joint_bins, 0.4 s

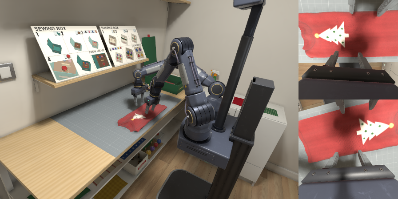R joints -7 68 28 61 -41 77 -130, 550 -1 74, -16 1 -99, 13 99 -2, 62. L joints -41 43 -20 112 -18 28 34, 426 49 74, 16 0 -99, -12 -99 -2, 62. Torso joints 555. Base. Camera -66 980 684, 43 -79 -45, -85 -52 9

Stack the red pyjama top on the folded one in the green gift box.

122 139 130 118 126 131 113 150 117 140 124 125 135 121 149 149 128 128 128 128
